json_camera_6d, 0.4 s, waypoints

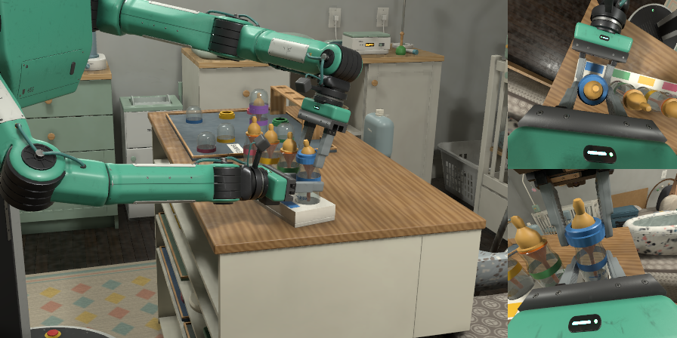R 120 29 1478, 87 0 49, 47 27 -84, 49. L 119 -22 1461, -29 95 13, -53 -27 80, 52. Base. Camera 1385, 1 -95 -30
{"right": {"position": [0.120, 0.029, 1.478], "rotation": [0.137, -0.962, -0.237, 0.470, 0.274, -0.839], "gripper": 0.049}, "left": {"position": [0.119, -0.022, 1.461], "rotation": [-0.797, -0.166, -0.581, -0.531, -0.269, 0.804], "gripper": 0.052}, "base": [0.000, 0.000, 0.000]}

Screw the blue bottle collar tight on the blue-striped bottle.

{"right": {"position": [0.120, 0.029, 1.479], "rotation": [0.133, -0.962, -0.236, 0.469, 0.271, -0.840], "gripper": 0.040}, "left": {"position": [0.119, -0.022, 1.462], "rotation": [-0.607, -0.183, -0.773, -0.744, -0.212, 0.634], "gripper": 0.042}, "base": [0.000, 0.000, 0.000]}
